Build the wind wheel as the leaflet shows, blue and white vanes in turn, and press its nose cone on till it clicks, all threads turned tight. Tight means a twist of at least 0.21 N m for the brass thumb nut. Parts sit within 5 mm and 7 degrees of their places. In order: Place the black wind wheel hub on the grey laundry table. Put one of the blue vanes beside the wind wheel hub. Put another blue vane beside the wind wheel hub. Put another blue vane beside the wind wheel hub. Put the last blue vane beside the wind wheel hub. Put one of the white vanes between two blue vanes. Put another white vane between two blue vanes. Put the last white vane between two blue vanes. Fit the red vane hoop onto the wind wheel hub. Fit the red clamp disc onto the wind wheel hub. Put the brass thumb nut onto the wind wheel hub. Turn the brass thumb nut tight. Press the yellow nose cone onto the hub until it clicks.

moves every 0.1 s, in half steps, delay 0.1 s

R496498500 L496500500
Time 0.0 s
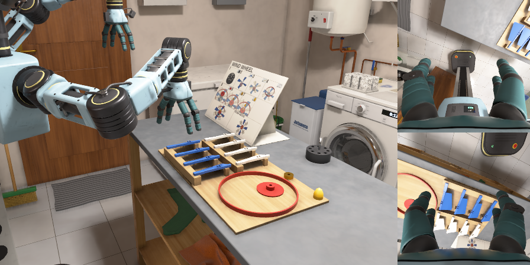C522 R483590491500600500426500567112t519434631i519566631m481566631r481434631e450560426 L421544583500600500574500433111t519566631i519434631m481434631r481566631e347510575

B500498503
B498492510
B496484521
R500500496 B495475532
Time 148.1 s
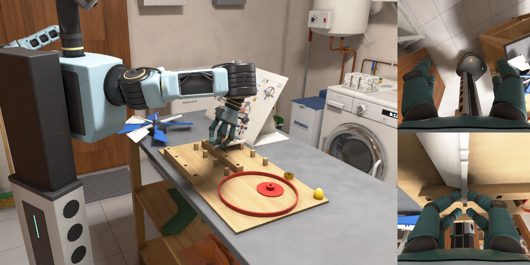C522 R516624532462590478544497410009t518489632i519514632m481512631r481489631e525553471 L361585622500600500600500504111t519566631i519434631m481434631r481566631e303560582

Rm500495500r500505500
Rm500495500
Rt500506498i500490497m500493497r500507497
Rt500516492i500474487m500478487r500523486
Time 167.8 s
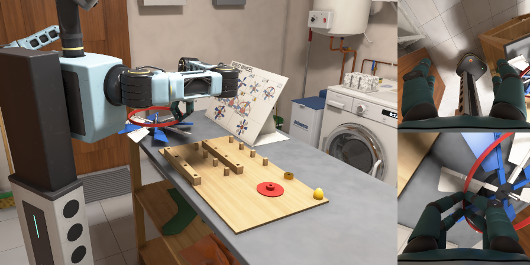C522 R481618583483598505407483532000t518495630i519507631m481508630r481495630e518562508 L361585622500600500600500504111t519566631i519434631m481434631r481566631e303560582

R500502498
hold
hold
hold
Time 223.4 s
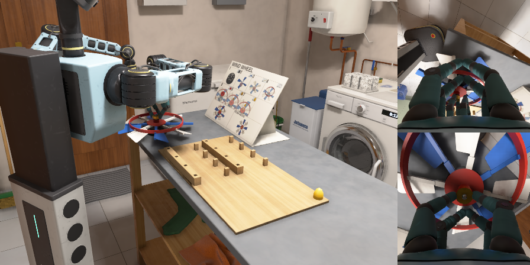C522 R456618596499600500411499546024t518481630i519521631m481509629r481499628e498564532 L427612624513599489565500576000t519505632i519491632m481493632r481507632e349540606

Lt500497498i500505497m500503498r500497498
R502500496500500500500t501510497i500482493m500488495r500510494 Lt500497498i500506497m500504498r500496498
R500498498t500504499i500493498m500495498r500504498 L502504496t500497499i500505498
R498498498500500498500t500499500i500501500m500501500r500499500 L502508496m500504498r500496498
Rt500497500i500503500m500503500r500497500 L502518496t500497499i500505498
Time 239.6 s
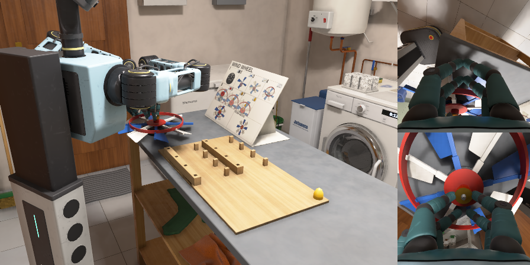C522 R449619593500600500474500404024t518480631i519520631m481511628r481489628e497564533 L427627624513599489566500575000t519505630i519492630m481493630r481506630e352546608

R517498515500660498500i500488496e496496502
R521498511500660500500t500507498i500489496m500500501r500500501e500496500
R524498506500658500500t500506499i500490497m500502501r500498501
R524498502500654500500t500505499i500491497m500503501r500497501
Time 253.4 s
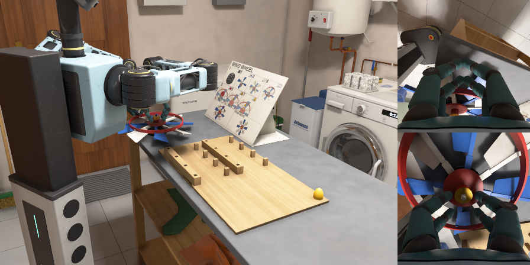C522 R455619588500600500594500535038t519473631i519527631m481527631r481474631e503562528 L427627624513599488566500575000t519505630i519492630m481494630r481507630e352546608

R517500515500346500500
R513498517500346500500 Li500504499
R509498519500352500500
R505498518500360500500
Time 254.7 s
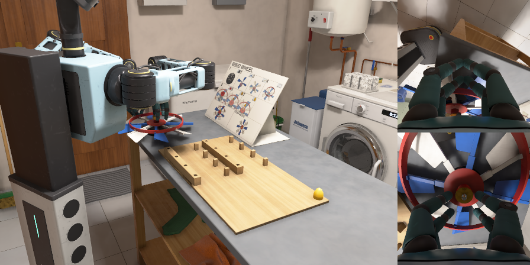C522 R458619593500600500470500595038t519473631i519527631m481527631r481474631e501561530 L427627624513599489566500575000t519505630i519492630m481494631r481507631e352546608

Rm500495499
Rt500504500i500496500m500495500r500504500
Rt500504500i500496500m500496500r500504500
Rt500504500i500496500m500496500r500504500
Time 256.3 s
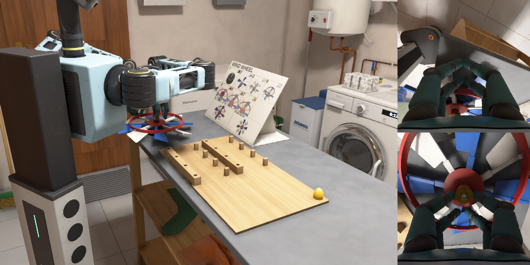C522 R458619593500600500470500595026t519480631i519522631m481508630r481488630e501561530 L427627624513599489566500575000t519505630i519492630m481494630r481507630e352546608

Rt500498500i500502500r500500502
Rt500498501m500501503
Rm500498501r500502501
Rr500504500
Rr500504500
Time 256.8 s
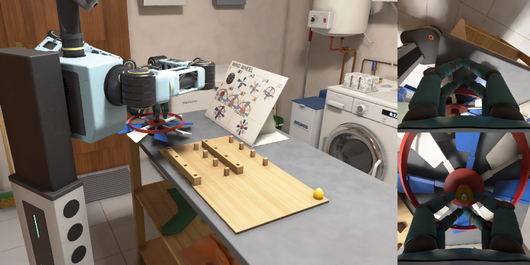C522 R458619593500600500470500595028t519479631i519523631m481506631r481492631e501561530 L427627624513599489566500575000t519505630i519492631m481494630r481507630e352546608

Rt500509497i500488497m500488494r500511495
Rt500520492i500472488m500473483r500526484
Rt500503499i500496499m500494497r500506497
Rt500513496i500480493m500480489r500520489
Rt500523489i500466482m500467475r500533476
Rt500527486i500460476m500462468r500538469
Rt500527486r500538469
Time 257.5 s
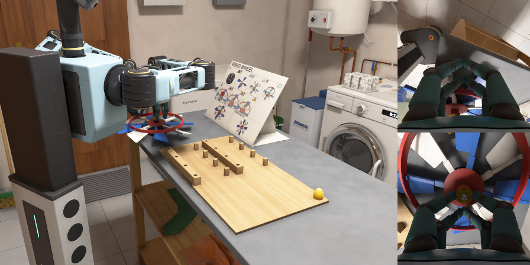C522 R458619593500600500470500595023t519482630i519520630m481504631r481494631e501561530 L427627624513599489566500575000t519505630i519492631m481494630r481507630e352546608

hold
Ri500460476
hold
R500498498500504500500
R500498496500516500500
R501498492500532500500
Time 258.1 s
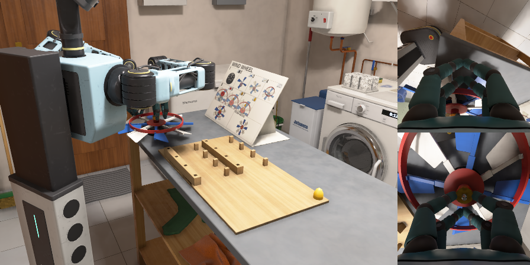C522 R458619593500600500470500595022t519482630i519520630m481504630r481494630e501561530 L427627624513599489566500575000t519505630i519492631m481494630r481507630e352546608

R501498490500554500500 Lr500496499
R501498486500572500500
R499498484500586500500
R499498482500594500500
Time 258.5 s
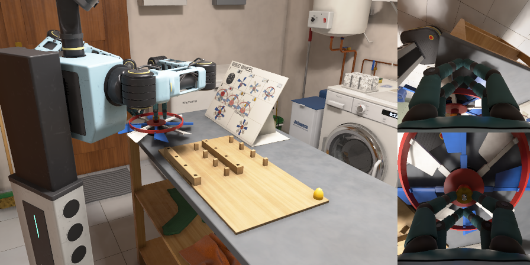C522 R458619592500600500499500600022t519482630i519520630m481504630r481494630e502562529 L427627624513599489566500575000t519505630i519492631m481494631r481507630e352546608

R497498484500596500500 Li500504498
R495498484500598500500
R493498484500598500500
R491498485500598500500
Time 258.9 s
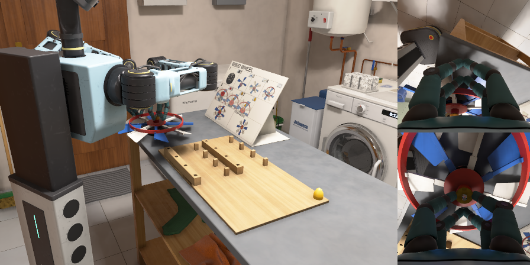C522 R458619590500600500548500588022t519482630i519520630m481504630r481494630e503562528 L427627624513599489566500575000t519505630i519492630m481494631r481507631e352546608

R491498487500598500500
R489498487500598500500
R489498489500600500500
R487498491500600500500
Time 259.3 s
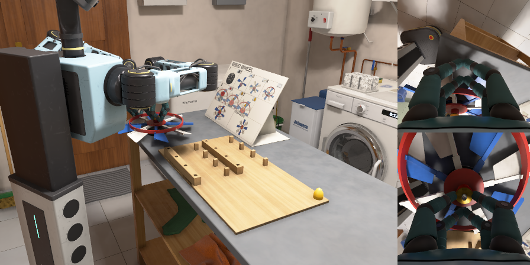C522 R456619588501600500582500558022t519482630i519520630m481504630r481494630e503562528 L427627624513599488566500575000t519505630i519492630m481494631r481507631e352546608

R486498493500600500500
R486498495502598500500
R486498497502598500500
R486498497502598500500
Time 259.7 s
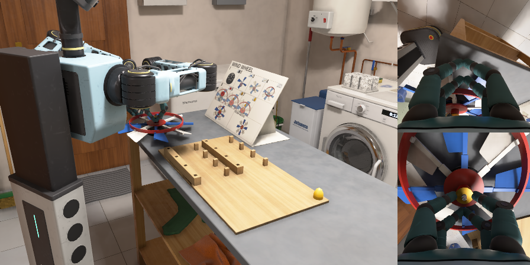C522 R453619587500600500600500502022t519482630i519520630m481504630r481494630e502562528 L427627624513598488566500575000t519505630i519492630m481494631r481507631e352546608

R486498499500598500500
R488498501500598500500
R488498503500600500500
R490498505500598500500 Lm500503498
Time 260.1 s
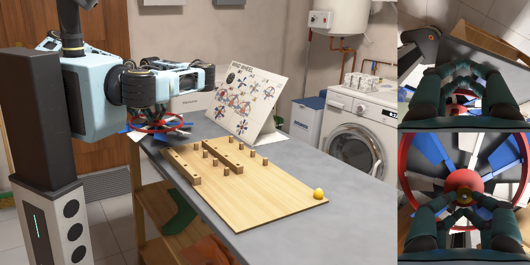C522 R451619588500600500588499452022t519482630i519520630m481504630r481494630e501563530 L427627624513598488566500575000t519505630i519492630m481494631r481507631e352546608

R489498507500596500500 Lr500497498
R491498507500592500500 Li500503499
R494498506502578500500 Lm500503499
R496498504502558500500 Lr500497499
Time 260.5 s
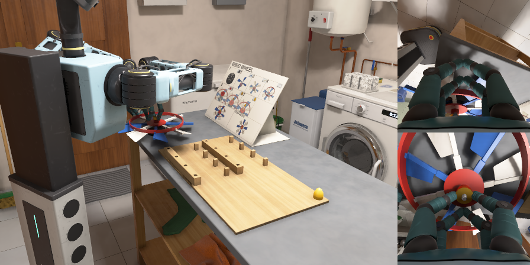C522 R450619590500600499554499416022t519482630i519520630m481504630r481494630e499563531 L427627624513599488566500575000t519505630i519492630m481494630r481507630e352546608

R498498500502536500500
hold
R498496496500508500500
hold
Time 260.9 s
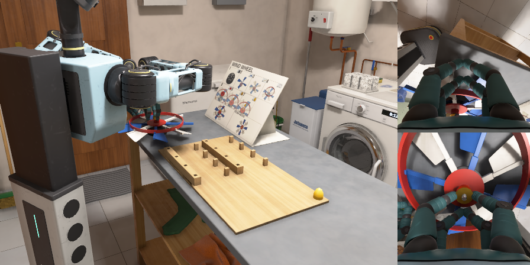C522 R449619591500600500535500406022t519482630i519520630m481504630r481494630e498563532 L427627624513599488566500575000t519505630i519492630m481493630r481507630e352546608

hold
Rt500526488i500460475
hold
R498498496500508500500
R498498498500520500500e496494504
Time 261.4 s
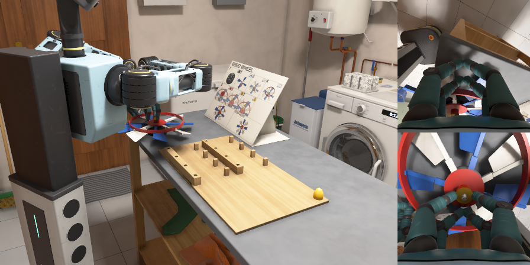C522 R449619591500600500534500406022t519482630i519520630m481504630r481494630e498563532 L427627624513599488566500575000t519505630i519492630m481493630r481507630e352546608

R498498502500540500500
R498498506500560500500 Lr500496499
R499498508500576500500
R499498510500586500500
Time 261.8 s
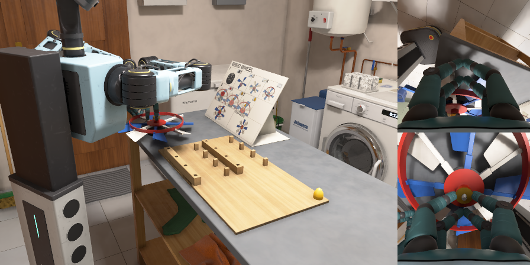C522 R449619591500600499513499401022t518482630i519520630m481504630r481494630e498563532 L427627624513599488566500575000t519505630i519492630m481493630r481507630e352545608

R501498510500592500500
R501498510500594500500
R503498510500594500500
R505496510500596498500
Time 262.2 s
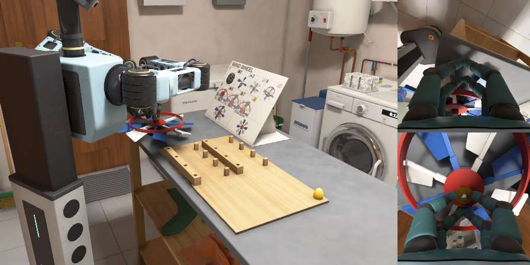C522 R449619594499600499466499406022t518482630i519520630m481504630r481494630e496563533 L427627624513599488566500575000t519505630i519492630m481493631r481506631e352546608

R507496511500596498500
R509498509500596498500
R512498507502596500500
R512496507502596500500
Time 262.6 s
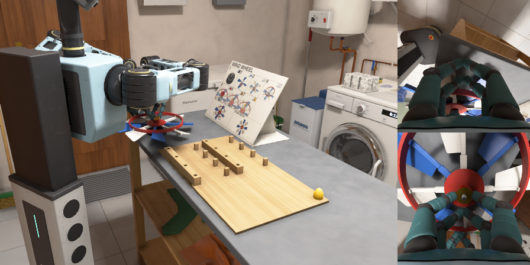C522 R451620595500600499424500434022t518482630i519520630m481504630r481494630e496563534 L427627624513599489566500575000t519505630i519492630m481493630r481506631e352546608

R514496505500596500500
R514496503500594500500
R514498501500580500500
R510498499500562500500 Lr500497498
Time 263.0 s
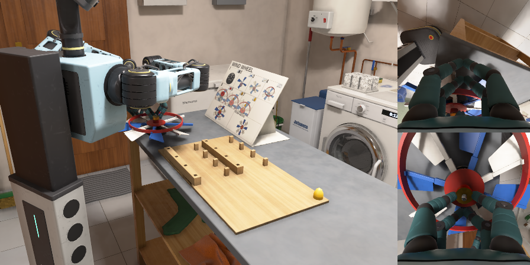C522 R452619596500600500402500479022t518482630i519520630m481504630r481494630e496564533 L427627624513598489566500575000t519505630i519492630m481494630r481507631e352546608

R498498496500480500500
hold
hold
Ri499460474 L500498498
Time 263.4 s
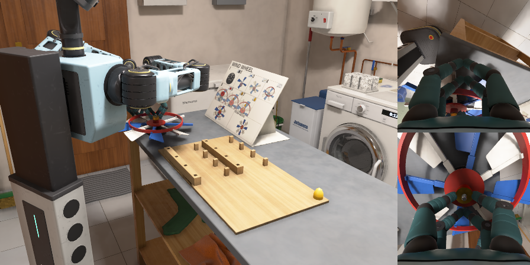C522 R453619597500600500402500481022t518482630i519520630m481504630r481494630e496564533 L427627624513598488566500575000t519505630i519492630m481494630r481507630e352546608

R500498496
R502498496500504500500
R504498496500516500500
R506496496500528498500
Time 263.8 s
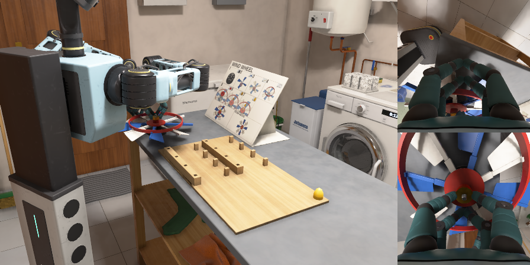C522 R452619597500600500403500476022t519482630i519520630m481504630r481494630e496564533 L427627624513598488566500575000t519505630i519492630m481494630r481507630e352546608

R508496497500538498500
R508496497500542500500
R508496497500542500500 Lm500502499
R506496498500536500500t501526487i499460474
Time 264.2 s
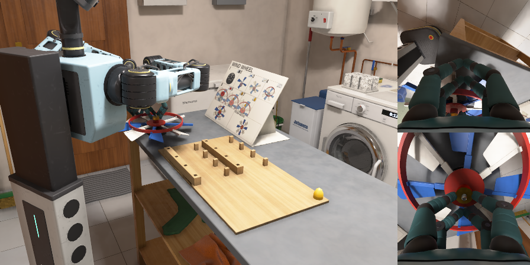C522 R453619596500600500400500495022t517482630i519520630m481504630r481494630e496564533 L427627624513598488566500575000t519505630i519492630m481495630r481507630e352546608

R504496498500526500500i499460474
Ri498460474 Lm500501499
Ri498460474 Lr500497498
R502498498i498460474
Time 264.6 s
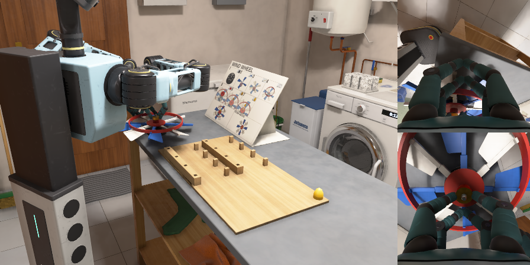C522 R454619596500600500400500507023t517482630i519520630m481504630r481494630e497564533 L427627624513598488566500575000t519505630i519492630m481495629r481508630e352545608

Ri498460474
Ri498460474 Lr500496499
Ri498460474 Lm500499500
Ri498460474 Lr500496499
Rt501515495i498475489m500477486r500524486
Rt500501499i500497499m500498499r500502499
Rt500498500i500502500m500502500r500498500
Rt500496500i500503500m500504500r500496500
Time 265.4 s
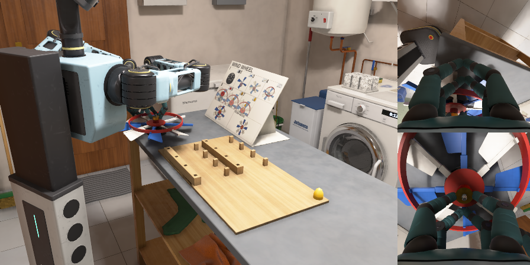C522 R454619596500600500400500508025t517481630i519522631m481505631r481493631e497564533 L427627624513598489566500575000t519505630i519492630m481496629r481508631e352545608

Rt501491500i500508500m500513500r500487500
Rt501483500i500516500m500524500r500478500
Rt501489500i500514500m500522500r500479500
Rt501496501i500505500m500516500
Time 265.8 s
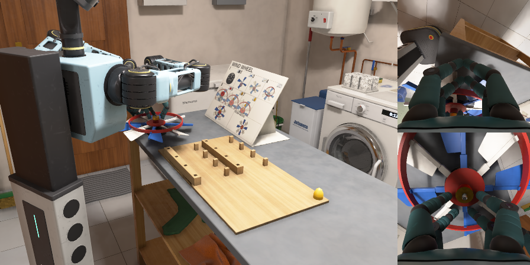C522 R454619597500600500400500508048t517469631i519532631m481520632r481479631e497564533 L427627624513598488566500575000t519505630i519492630m481495629r481508631e352545608

Ri500497500
Ri500495500
hold
hold
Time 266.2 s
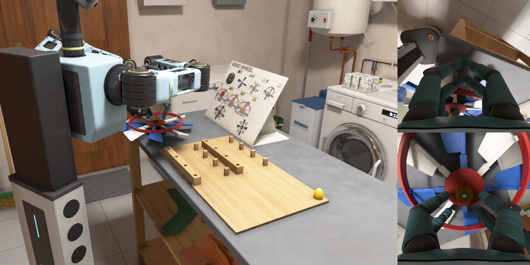C522 R454619597500600500400500509049t518468631i519533631m481531631r481469631e497564533 L427627624513598488566500575000t519505630i519492630m481495629r481508631e352546608

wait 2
R500496498 L500498498
R500492498 L502498500
R500482498 L504492502
R500470496 L506482502
R505454492 L506466502m500501500
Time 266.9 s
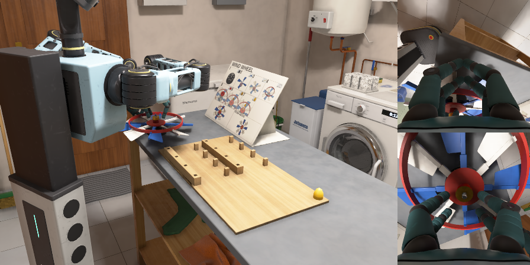C522 R454618597500600500400500509048t518468632i519532631m481531631r481469631e497563533 L428627625513598488566500575000t519505630i519492630m481494629r481508630e352546608

R513438485500498500500 L506446502
R532432466500496500500 L504430500
R560438438500494500500 L502418498m500502499
R590450408500492500500 L498414498
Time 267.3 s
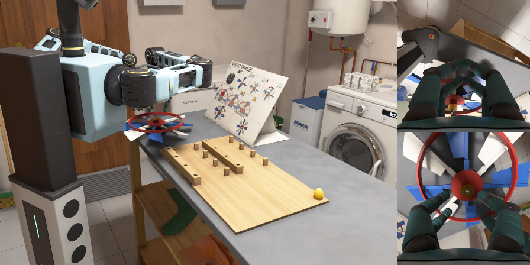C522 R456609594500600500400500507048t518468632i519532631m481531631r481469631e499560532 L428619626513598489566500575000t519505630i519492630m481493630r481507630e352543607

R614464383500490500500 L490414495m500503499
R629476368498488500500 L474418494502500502500r500497499
R636486361498486500500 L450426493
R636492359498486500500 L420434491504500506500
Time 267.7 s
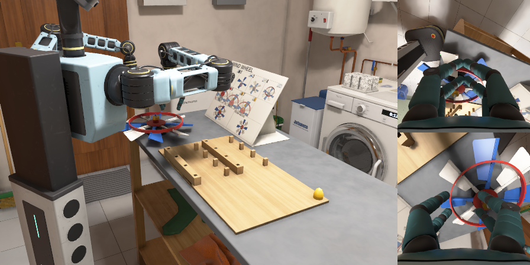C522 R473604578500600501400500502048t518468632i519532631m481531631r481469631e513558516 L426606625513599489566500575000t519505630i519492630m481494630r481507630e349539606

R636496357498486500500 L391444489506500506500e410490472
R638498359496486498500 L371452487505500508500e394498463
R641500361496486498500 L357458484505500510500
R643500363496486498500 L353460484505500510500r500496498
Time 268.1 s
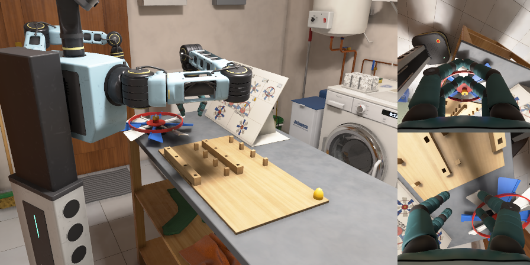C522 R495603556500600502400500495048t518468632i519532631m481531631r481468631e525559489 L410597624510599492566499575000t519505630i519492630m481494630r481507630e335537601

R645500365496488500500 L351462486505500510500
R643500363496488500500 L350462488507502511500
R640500359498486498500 L350462490507502513500
R636500355498486498500 L356462490505500512500
